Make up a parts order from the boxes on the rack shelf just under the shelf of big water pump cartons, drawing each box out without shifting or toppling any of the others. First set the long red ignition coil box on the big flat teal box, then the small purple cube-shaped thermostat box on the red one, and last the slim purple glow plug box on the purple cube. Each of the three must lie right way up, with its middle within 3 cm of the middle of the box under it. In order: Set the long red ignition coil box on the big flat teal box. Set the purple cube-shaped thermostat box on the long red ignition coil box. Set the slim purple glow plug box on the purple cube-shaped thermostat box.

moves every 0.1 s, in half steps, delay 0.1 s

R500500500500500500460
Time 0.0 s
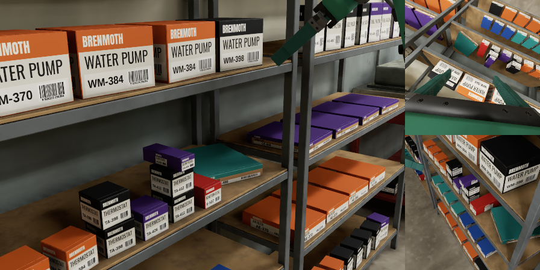C517 R545525480452561563441531425128e581551368

R497510503503494495460
R493524508510486487475
R489544514518476478500
R482562519524468470500
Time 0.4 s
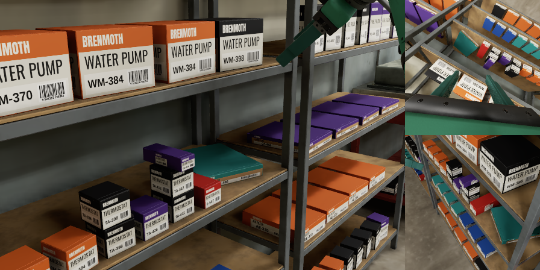C517 R544529481452561563449539423082e581553368

R480576524531460465500
R479582528533456461500
R477586529536454458500
R477588529537452457500
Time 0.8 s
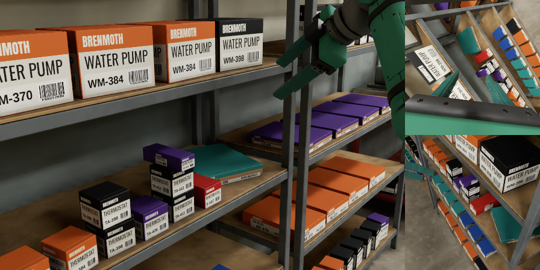C517 R541543486450560562482562424082e580564369

R477588526536452458500
R476588527536452458500
R476592530538454459500
R474598531538454459500
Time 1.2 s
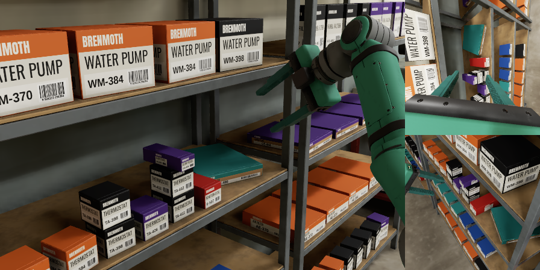C517 R535565493447560560534580451082e579580374

R472600533538452459500
R469600535538452459500
R468596536540454460500
R468590536538454461500
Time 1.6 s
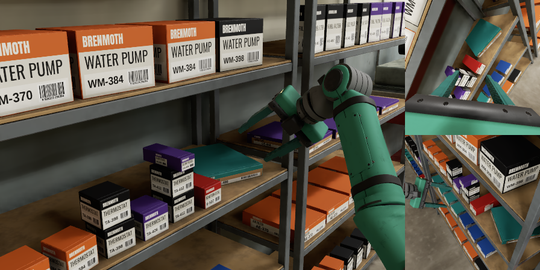C517 R528587501445559559569572493082e581605385

R468582536538454461500
R465576536540454460500
R465568536541454462500
R463560537541454462500
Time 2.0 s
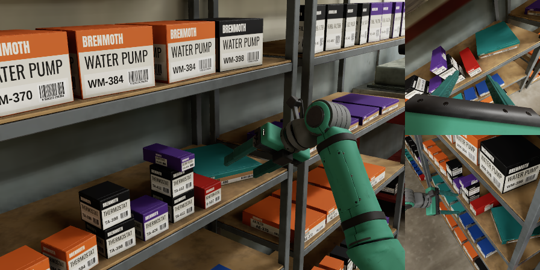C517 R521604509442558557582544537082e587627400

R466550535538456464500
R470540530534462469500
R475528523528470477500
R480520516520480484500
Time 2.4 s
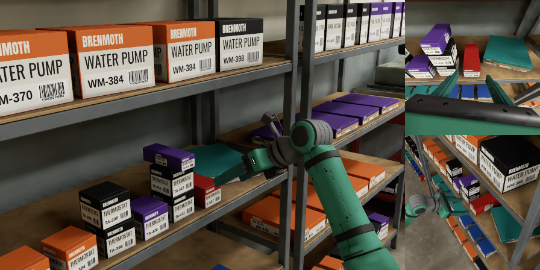C517 R514615516440558555572509569082e593640416

R489512512511488491500
hold
hold
hold
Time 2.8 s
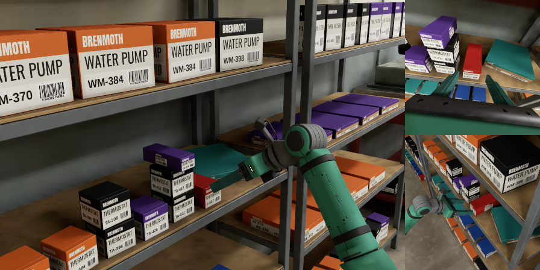C517 R512617518439557555567500574082e595642420

hold
R486506511
R474512521
R467516526
R467516529
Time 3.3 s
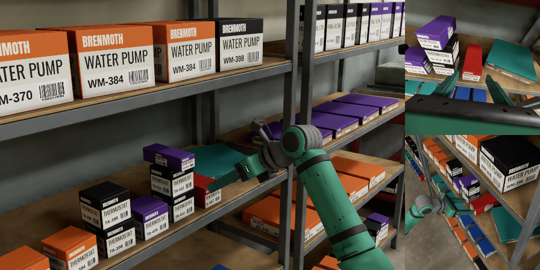C517 R509618520439558555567500574082e593642421

R467518529e482488509
R467516529
R469516528
R469516528
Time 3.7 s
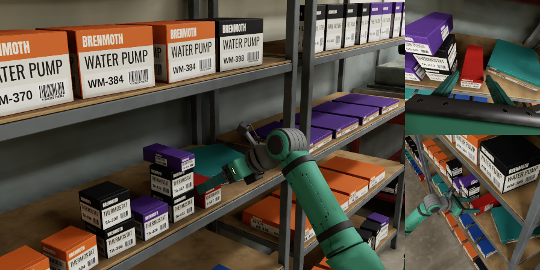C517 R502622527439558555567500574082e589639424

R466516528
R467516529
R467516529
R469516528
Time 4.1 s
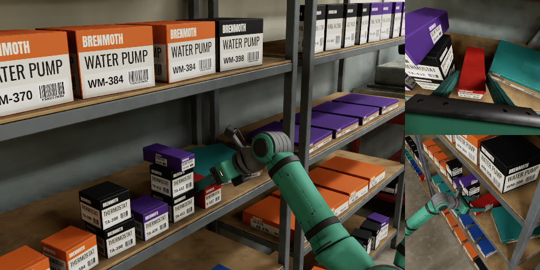C517 R495626533439558555567500574082e585637427

R470516524500498500500
R475512520
R486506511
hold
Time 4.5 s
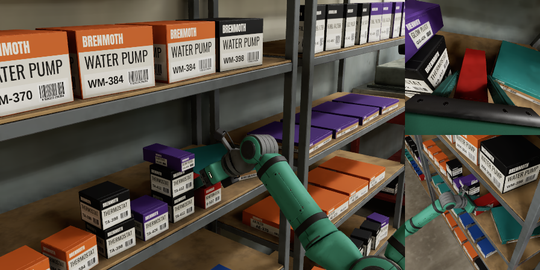C517 R489629538439558554567500575082e582635431

hold
R500500500500500500496
hold
R500500500500500500496
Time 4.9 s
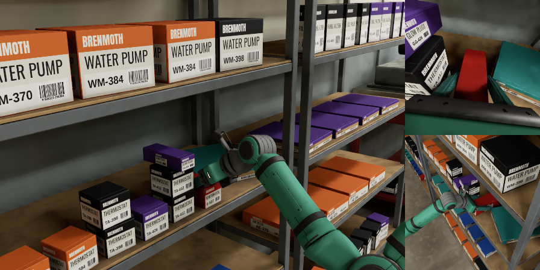C517 R488629539439558554567500575078e581635432

R499500498500500500496
R499500498500500500496
R500498500500500500496
R500498500500500500496
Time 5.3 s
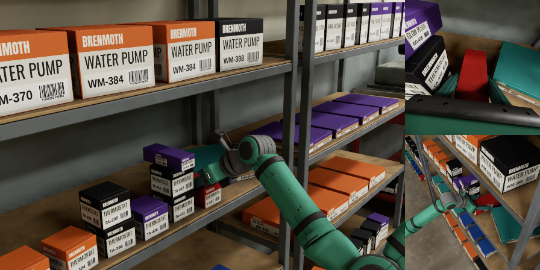C517 R488629539439558554567500575070e581635432

R500500500500500500496
hold
R502500499500500500496
R502496499
R502480499
R502460499
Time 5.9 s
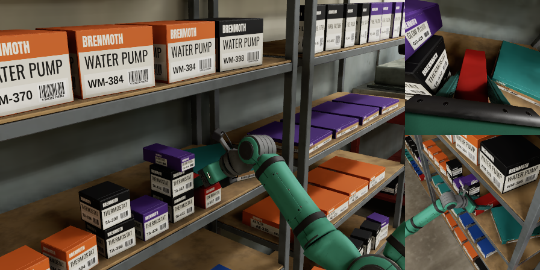C517 R488629539439558554567500575069e581635432

R507442505e472472497
R513436516501500502500e467468504
R521446539
R527466565
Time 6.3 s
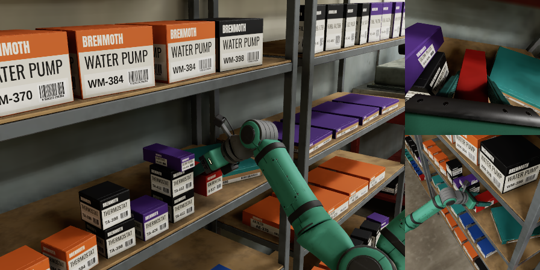C517 R489619540439558554567500575069e576629432

R531484583
R532494590
R533500592
R533500592
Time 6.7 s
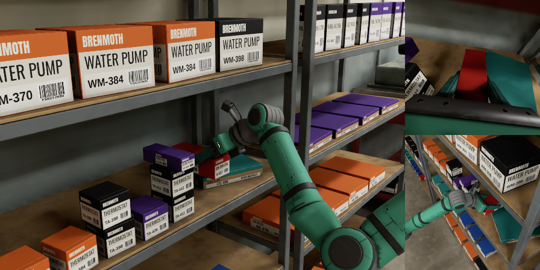C517 R495614557439558554566500575069e571625443

R535500590e488482561
R535500590
R531500583
R528498573
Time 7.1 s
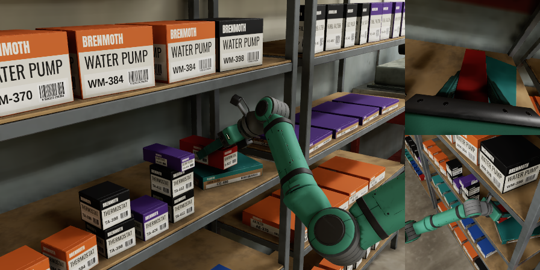C517 R502615574439558554566500575069e569622457

R520498553
R513498536
R507498518
hold
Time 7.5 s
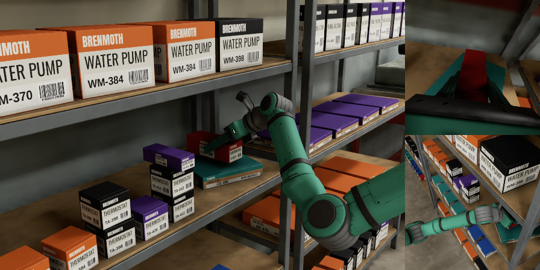C517 R507615589439558554566500575069e568619467

hold
hold
R500506497
R500516497
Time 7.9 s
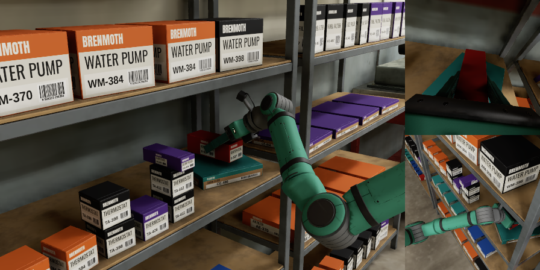C517 R508615590439557554567500575069e568619467

R500520497
R500516497
R500510497
R502502499
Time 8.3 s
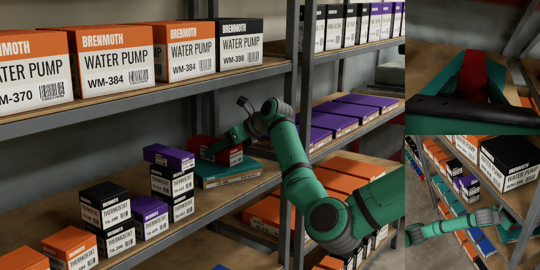C517 R507619589439557554567500575069e570622466

hold
hold
R500502500500500500521
hold
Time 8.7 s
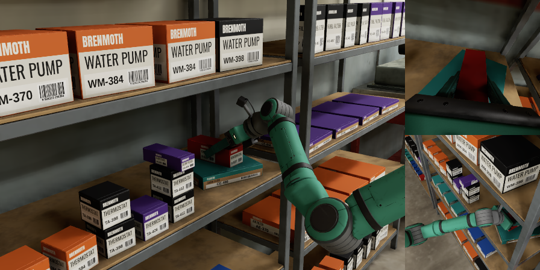C517 R508619589439558554567500575069e570622466

R500500500
hold
R503496497
R514486486
R527472473e499502480
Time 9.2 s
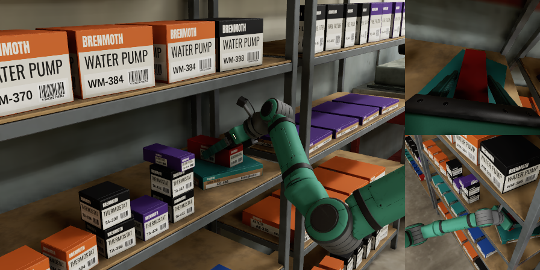C517 R508619589439558554567500575090e570622466

R544458459501500502500e499504473
R558448448
R571454438501500502500
R577468433
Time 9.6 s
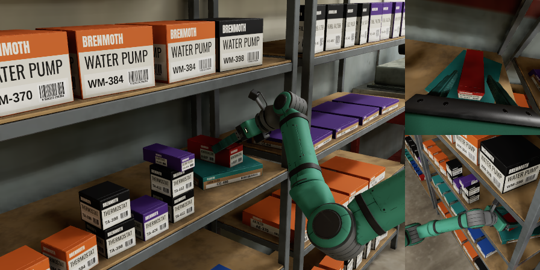C517 R517611581438557555567500575090e570623461

R579488429
R578504424500500500500e536542455
R566514416501500502500e544548443
R543516406
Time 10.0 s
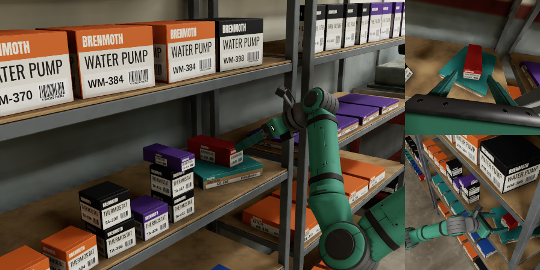C517 R534607566438555556567500574090e576631452

R506518400500500500500
R472518399500500500500
R447514406
R432512413500500500500e534512434
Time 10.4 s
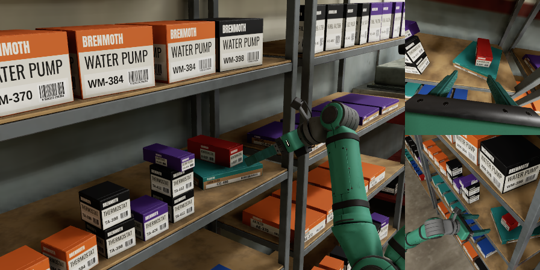C517 R536611545437554557567500574090e589641437

R425512417501498502500e526506437
R423512418
R425510420
R423508418501500502500
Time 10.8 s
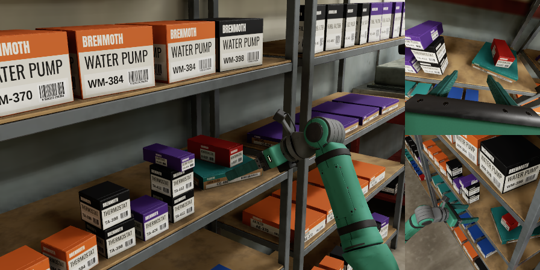C517 R521613526437553557567500574090e595644424

R423510418
R423510418
R423510421501500502500
R425510420e500484459
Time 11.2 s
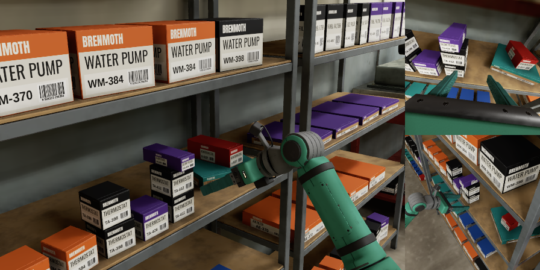C517 R504615509437552557567500574090e598642414

R425510420e497480458
R425508420501498502500e494478464
R430508426
R436508431
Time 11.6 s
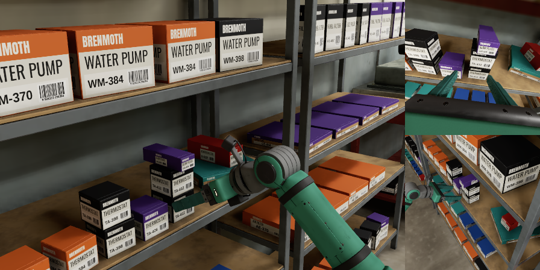C517 R487617492436551558567500574090e597638406

R450506448501500502500
R467504465
R483502483
hold
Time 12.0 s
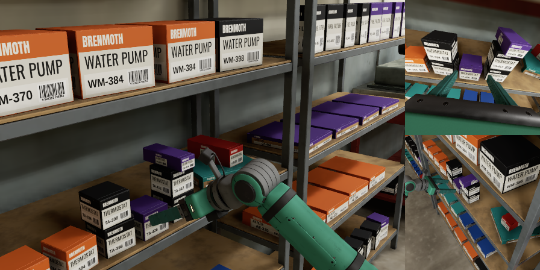C517 R477619481436550558567499574090e595634401

hold
R500500500
R498502501
R489508509
R480516519
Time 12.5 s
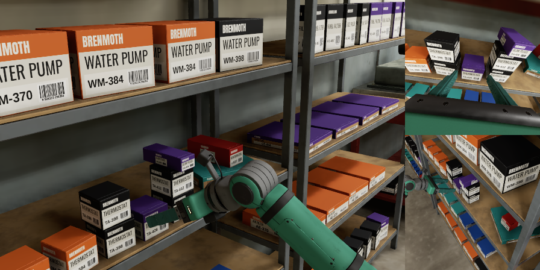C517 R476619479436550558567500574090e595634401

R473522524
R472524525
R470524524
R473524524
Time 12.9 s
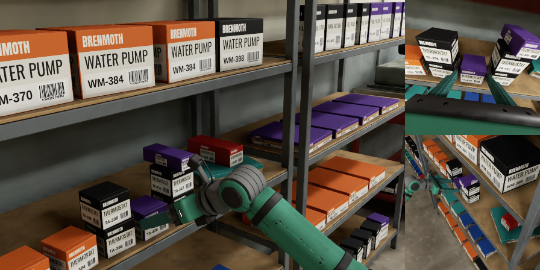C517 R470623484436550558567500574090e592634404

R475520523
R480518519498498501500
R488510510
hold
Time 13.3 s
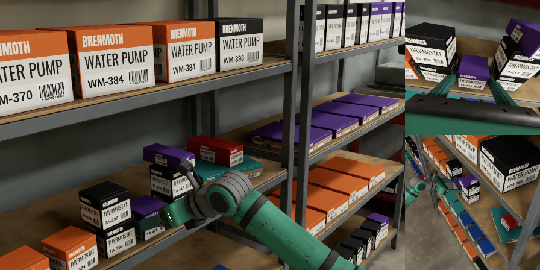C517 R465628489435550558567500575090e589633408

hold
hold
R499500498500500500496
hold
R500500500500500500496
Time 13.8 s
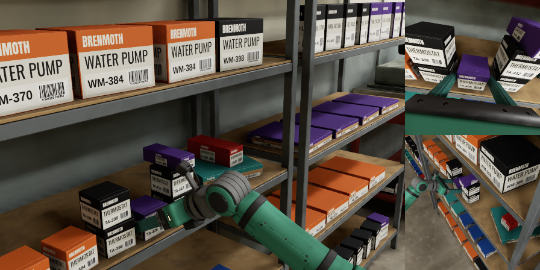C517 R464629489435550557566500575086e589633408

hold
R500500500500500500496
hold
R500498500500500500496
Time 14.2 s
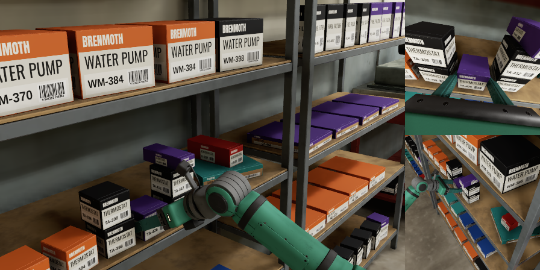C517 R464629489435550557566500575080e589633408

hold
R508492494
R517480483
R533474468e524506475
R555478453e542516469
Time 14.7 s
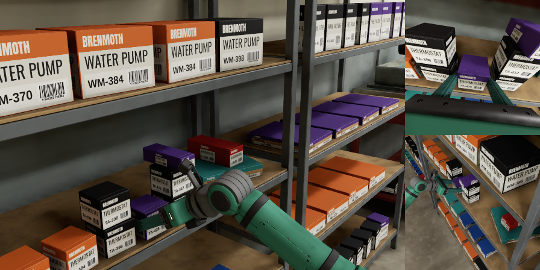C517 R466627488435550557566501575079e590633407

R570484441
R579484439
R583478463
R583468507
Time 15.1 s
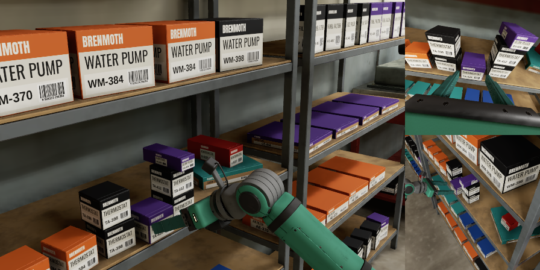C517 R478623477435550557566501575080e601639401

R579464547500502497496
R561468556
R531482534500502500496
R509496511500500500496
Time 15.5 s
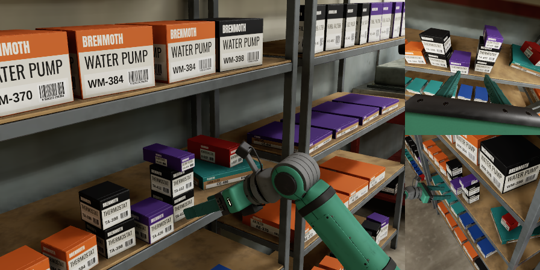C517 R496615482435550557566500575072e606642403

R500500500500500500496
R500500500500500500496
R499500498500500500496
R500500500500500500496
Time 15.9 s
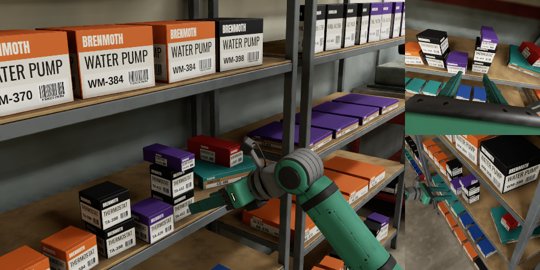C517 R497615483435550557566500575064e606643404

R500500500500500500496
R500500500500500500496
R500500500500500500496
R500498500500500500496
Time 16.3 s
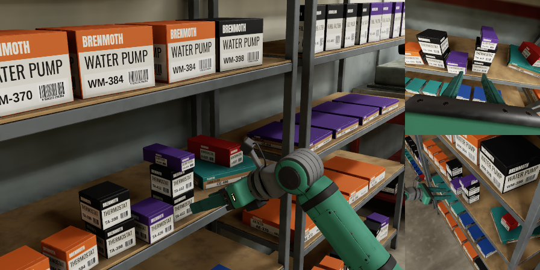C517 R497615483435550557566500575056e606643404

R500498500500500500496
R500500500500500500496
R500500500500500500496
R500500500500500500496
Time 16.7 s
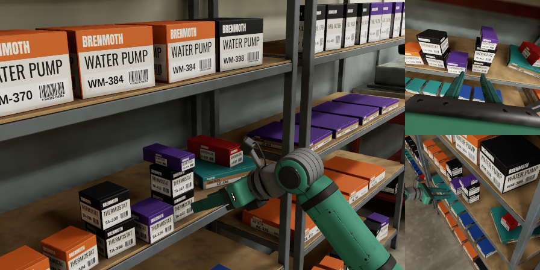C517 R497614483435550557566500575048e606643404

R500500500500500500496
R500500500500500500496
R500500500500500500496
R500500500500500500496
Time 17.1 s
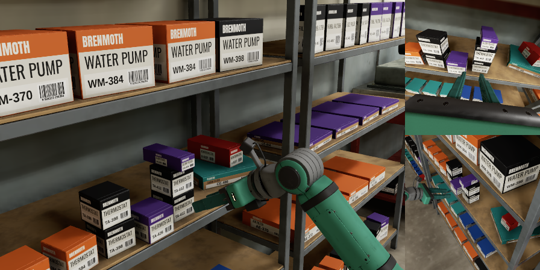C517 R497615483435550557566500575040e606643404

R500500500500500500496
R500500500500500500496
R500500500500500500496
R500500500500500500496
